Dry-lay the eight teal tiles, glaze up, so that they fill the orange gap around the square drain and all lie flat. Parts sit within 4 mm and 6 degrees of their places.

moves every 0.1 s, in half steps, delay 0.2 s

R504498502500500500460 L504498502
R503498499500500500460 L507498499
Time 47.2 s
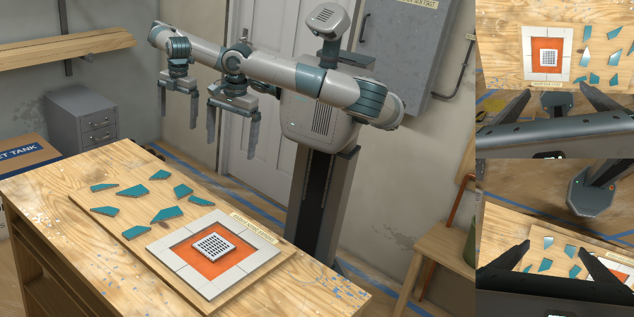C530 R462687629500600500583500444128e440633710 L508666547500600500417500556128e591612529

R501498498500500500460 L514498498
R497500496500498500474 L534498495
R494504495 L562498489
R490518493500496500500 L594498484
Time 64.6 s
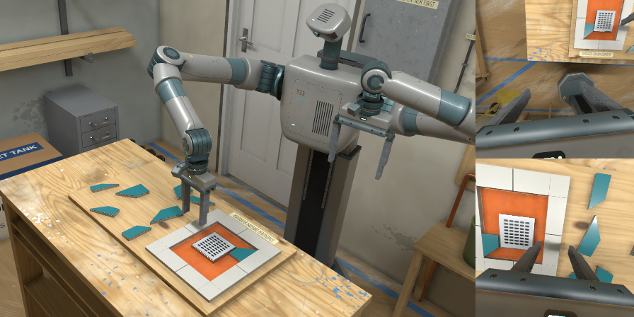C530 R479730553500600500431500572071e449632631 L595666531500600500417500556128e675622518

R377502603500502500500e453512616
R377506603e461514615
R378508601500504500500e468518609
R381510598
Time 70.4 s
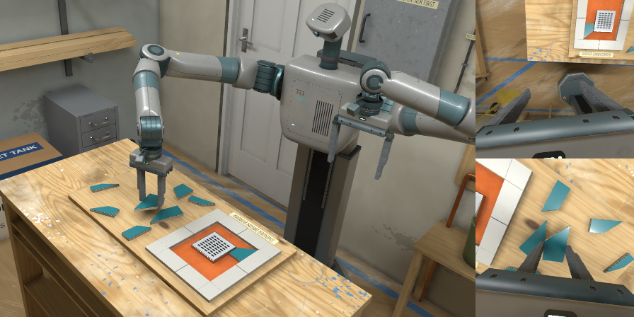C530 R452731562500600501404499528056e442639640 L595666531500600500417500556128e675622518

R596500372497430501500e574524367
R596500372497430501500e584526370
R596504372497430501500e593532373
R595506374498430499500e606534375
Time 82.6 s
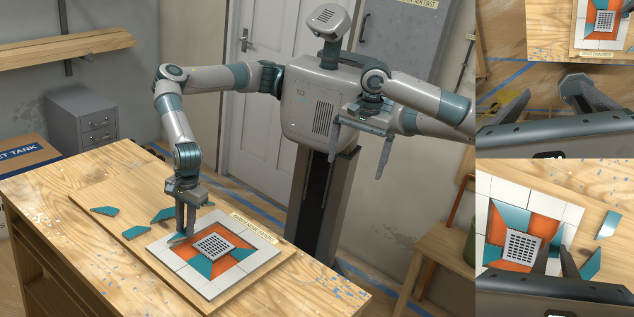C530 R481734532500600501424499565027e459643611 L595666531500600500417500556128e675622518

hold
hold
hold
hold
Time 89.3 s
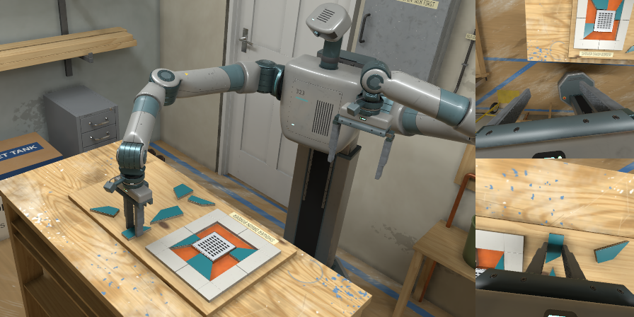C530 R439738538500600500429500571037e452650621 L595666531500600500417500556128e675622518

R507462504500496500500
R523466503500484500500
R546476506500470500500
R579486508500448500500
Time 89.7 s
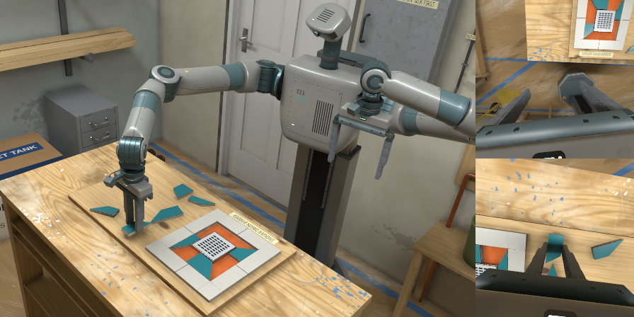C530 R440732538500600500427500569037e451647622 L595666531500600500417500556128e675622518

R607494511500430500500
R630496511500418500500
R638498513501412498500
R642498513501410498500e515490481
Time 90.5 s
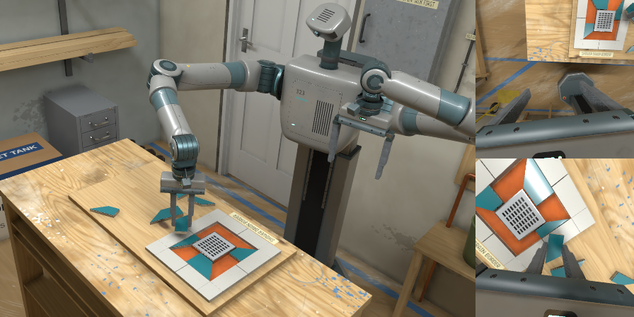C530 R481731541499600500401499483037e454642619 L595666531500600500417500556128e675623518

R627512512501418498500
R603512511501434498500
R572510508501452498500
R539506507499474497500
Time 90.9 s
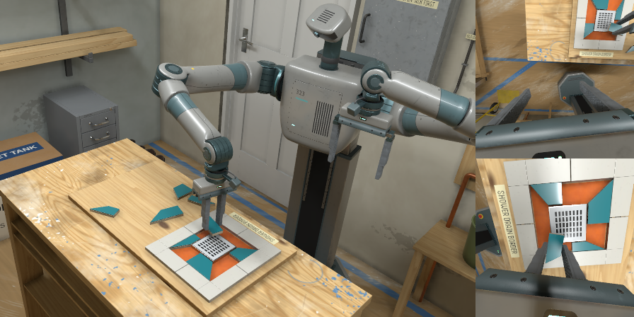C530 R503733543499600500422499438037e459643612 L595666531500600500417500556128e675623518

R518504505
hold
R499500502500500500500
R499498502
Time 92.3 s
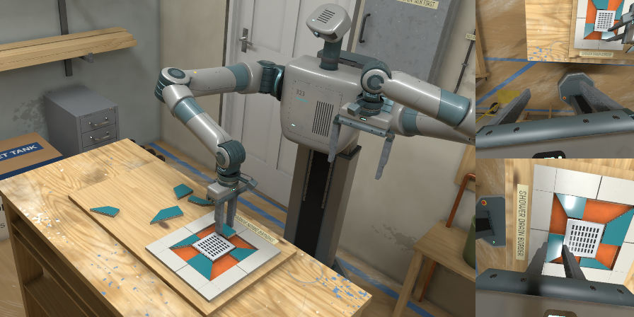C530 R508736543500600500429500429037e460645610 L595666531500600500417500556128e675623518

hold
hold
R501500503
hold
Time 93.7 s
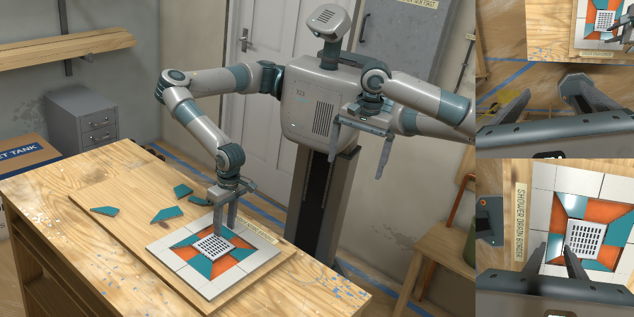C530 R508738544500600500429500429046e460646610 L595666531500600500417500556128e675623518

R481462528500520500500
R462470555500542500500 L500498504
R445478580500562500500
R429488603500580500500
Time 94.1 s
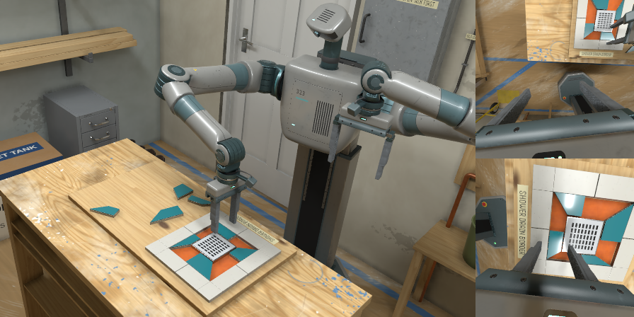C530 R507733545500600500426500433067e459642612 L595666531500600500417500556128e675622518

R422494615500588500500
R420498619500592500500
R420498619500594500500e442492623
R420500619500594500500e450494627
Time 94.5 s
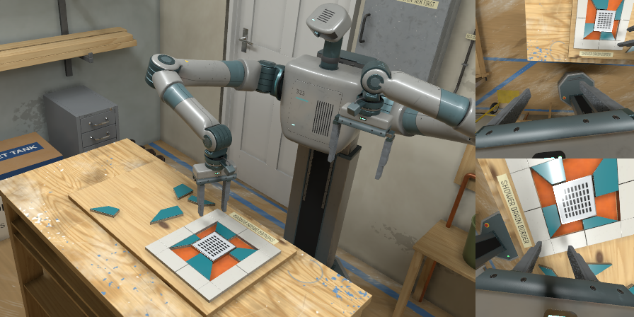C530 R494730563500600500403500476067e446639633 L595666531500600500417500556128e675622518

R418502618500594500500e457498631
R422508615503590499500
R428512609503584499500
R441516587502568501500
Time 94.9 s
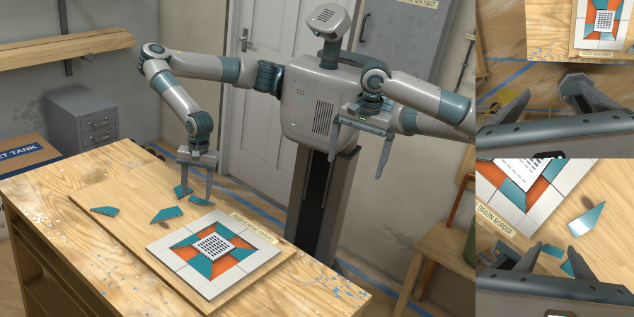C530 R480731583500600499405500532067e437638657 L595666531500600500417500556128e675622518

R460516563502548501500
R478512534502526501500
R492508516502512501500
hold
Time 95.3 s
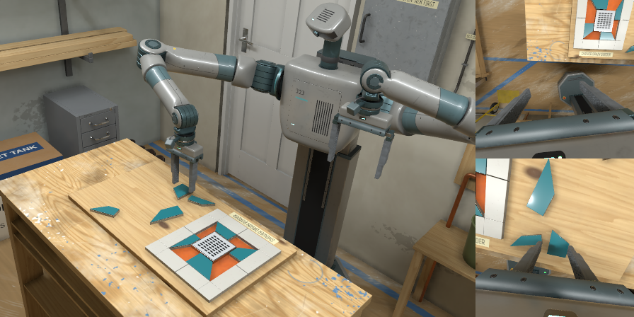C530 R471733597500600499423500564067e435641670 L594666531500600500417500556128e675622518

hold
hold
hold
hold
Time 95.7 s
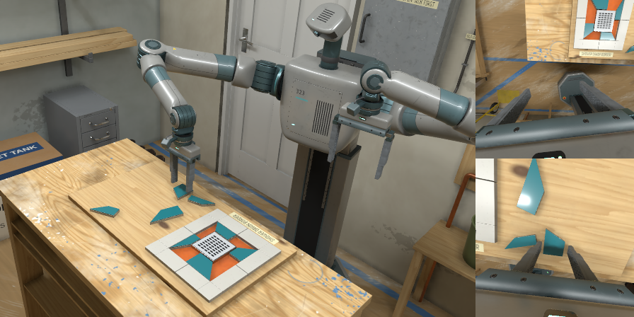C530 R470734599500600500427500568067e435642672 L595666531500600500417500556128e675622518

hold
hold
R502498501
hold
R502498501
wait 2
R502502501500500500497
R502508501
R502514501
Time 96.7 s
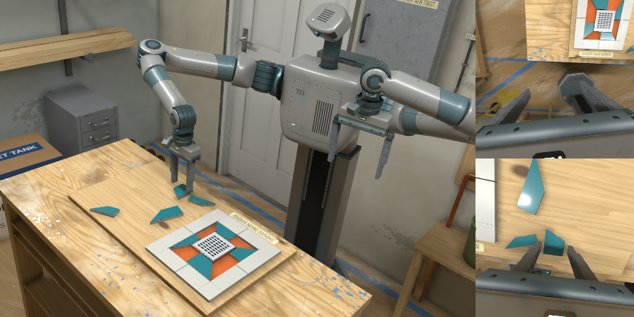C530 R470734598500600500427500568064e435642671 L595666531500600500417500556128e675622518

R502518501
R501516503
R501512503
R501506503
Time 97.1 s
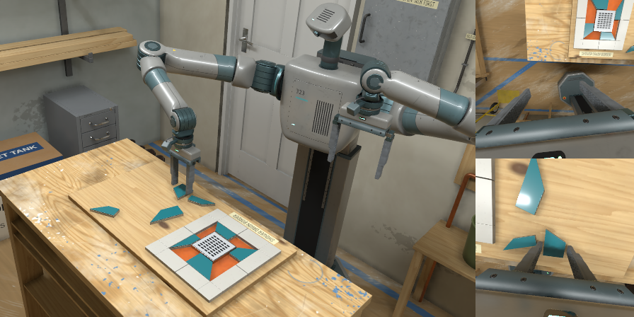C530 R470737598500600501427500568064e435643671 L595666531500600500417500556128e675622518

R502502501
hold
R502498501498500499486
hold
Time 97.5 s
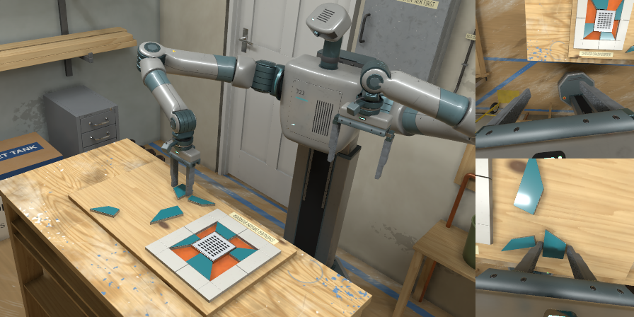C530 R470738598500600500427500568064e434644671 L595666531500600500417500556128e675622518

hold
hold
R501498503500500500493
hold
hold
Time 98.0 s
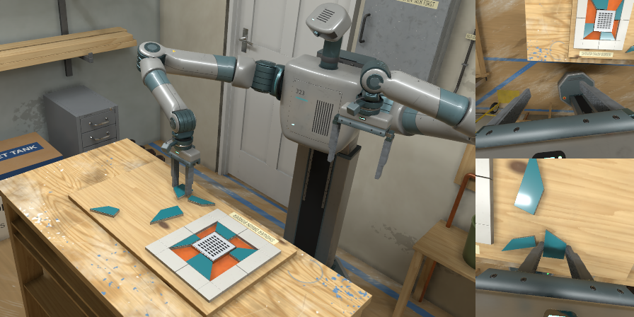C530 R470738598500600500427500568056e434644671 L595666531500600500417500556128e675622518

R502488501e502486496
R502476501e503482499
R503466499
R503462495500504500500
R504468475502516501500
R507476447500530500500
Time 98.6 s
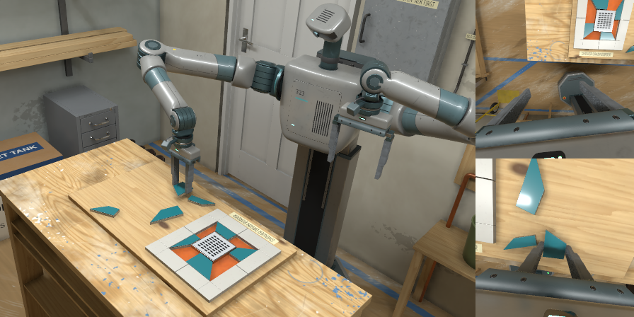C530 R470735598500600500427500568056e435641672 L595666531500600500417500556128e675623518

R513486410500552500500
R517494376499570502500
R523496352499584502500e537488355
R524498341499590502500
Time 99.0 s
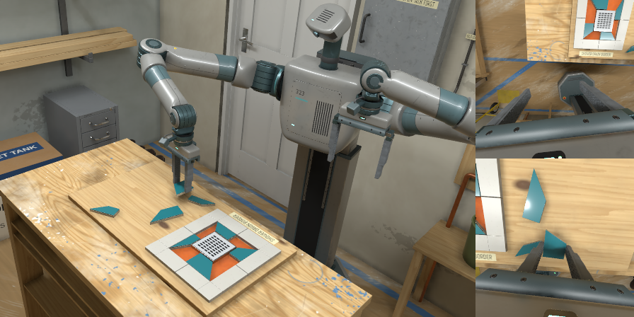C530 R471731588501600500443500582056e437639659 L594666531500600500417500556128e675623518

R525496339497594501500
R523498338497594501500
R523500338497594501500
R523502338497594501500
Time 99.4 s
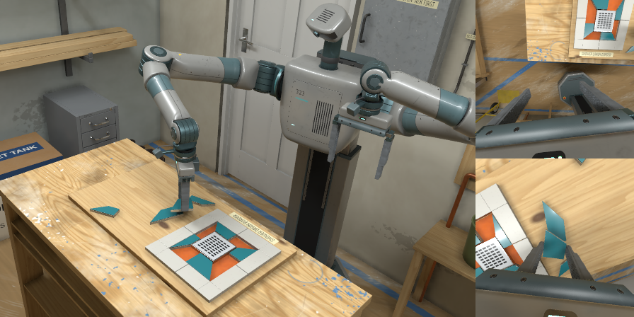C530 R475731564500600501486499599056e443638639 L595666531500600500417500556128e675622518

R523508343497590501500
R520510353496584503500
R515512384498568504500
R509510417497550501500
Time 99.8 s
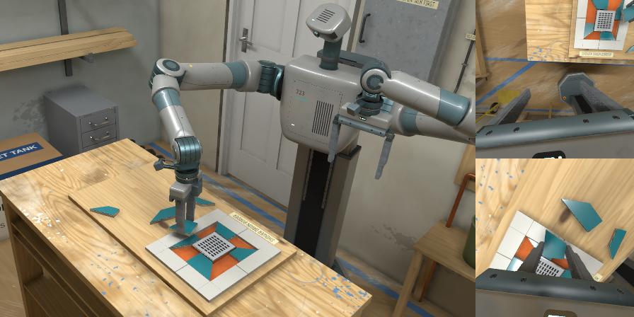C530 R479732536501600501541499591056e457641615 L595666531500600500417500556128e675622518

R503506456497528501500
R499502484
R498500499
hold
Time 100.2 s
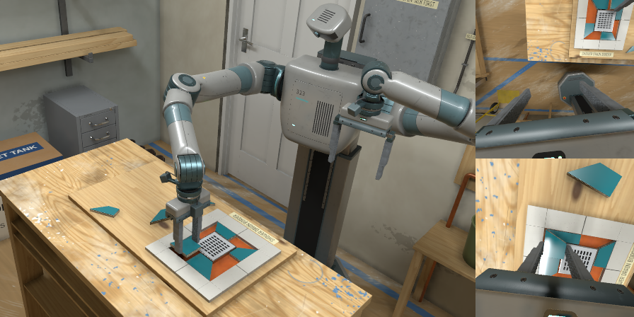C530 R481734518500600500570500571056e470646601 L595666531500600500417500556128e675622518

R499498502
hold
hold
hold
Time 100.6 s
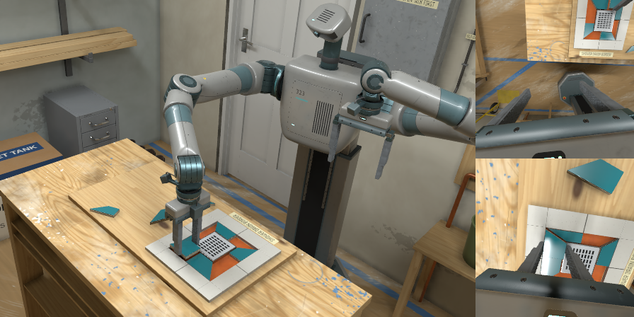C530 R481734518500600500570500571056e470646600 L595666531500600500417500556128e675622518

R500498504500502500500
hold
R501502503
R501504503
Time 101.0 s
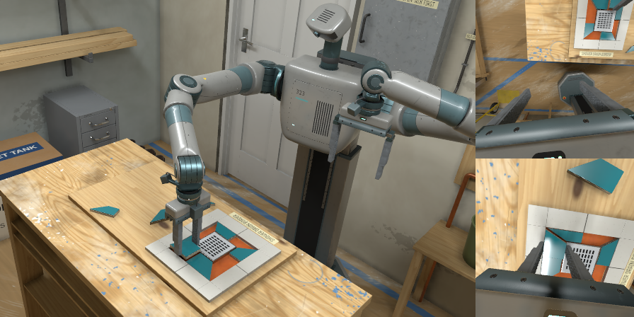C530 R481734518500600500571500571056e470646600 L595666531500600500417500556128e675622518

R501508503
R499508502
R499510502
R499508502
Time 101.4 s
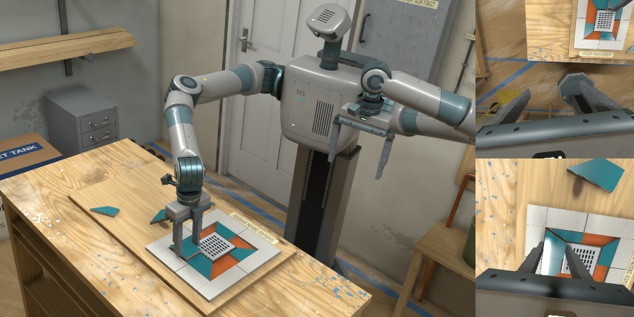C530 R481736518500600500571500571056e470647600 L595666531500600500417500556128e675622518

hold
R500502504
hold
R500498504
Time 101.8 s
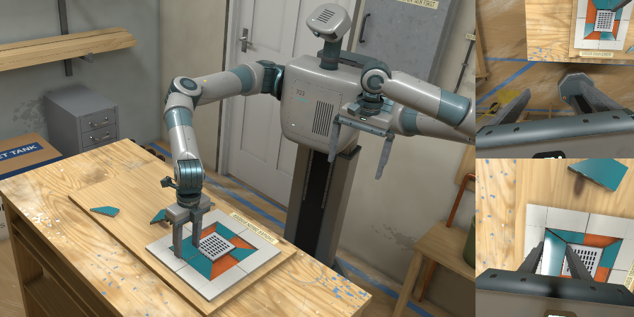C530 R481737518500600500571500571056e470648600 L595666531500600500417500556128e675622518

hold
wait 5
R498498504500500500510
R498498504500500500509
hold
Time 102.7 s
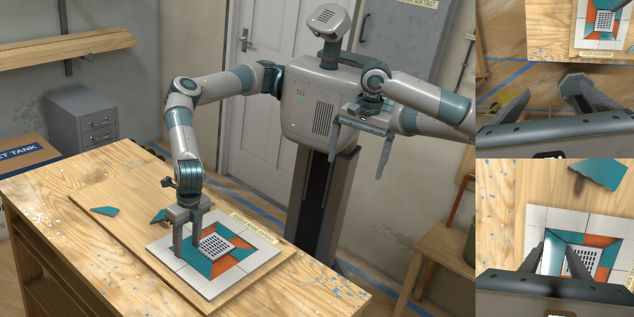C530 R481737518500600500571500571056e470648600 L595666531500600500417500556128e675622518

hold
R500492504
R500482504
R494470508500498500496
R484464514500496500500
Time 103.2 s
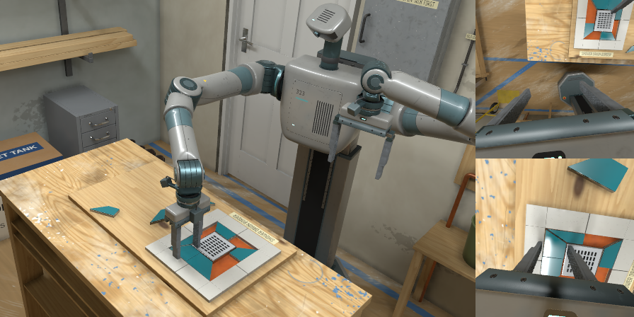C530 R481737518500600500571500571065e470648600 L595666531500600500417500556128e675622518

R460466529500492500491
R431474550500488500500e458484541
R405484566500482500500e444488561
R390490578500478500500e437490573
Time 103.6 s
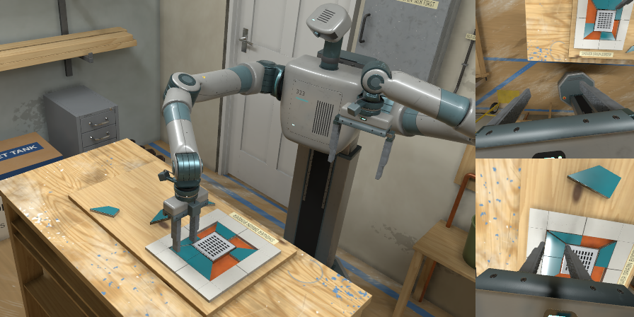C530 R477732520500600500569500573052e466644605 L595666531500600500417500556128e675622518

R382496583500476500500
R380498584500476500500
R379498586500478500500
R380498584500478500500
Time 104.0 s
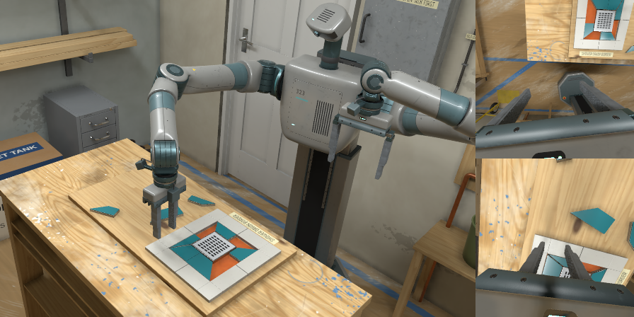C530 R461730531500600500560500580052e457642615 L595666531500600500417500556128e675622518

R379500586500478500500
R380504584500476500500
R381508582500476500500
R387512579500478500500
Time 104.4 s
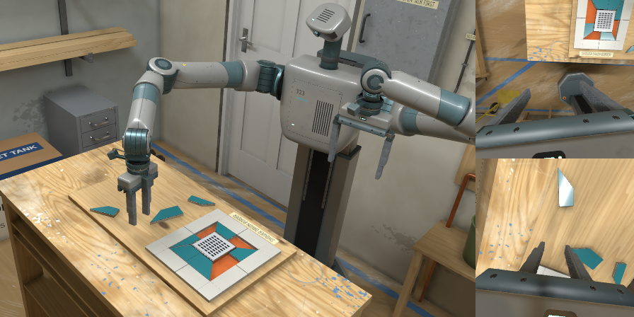C530 R437730547500600500547500588052e445644633 L595666531500600500417500556128e675622518

R401514568502482501500
R425514553502486501500
R453510534501490503500
R477506518
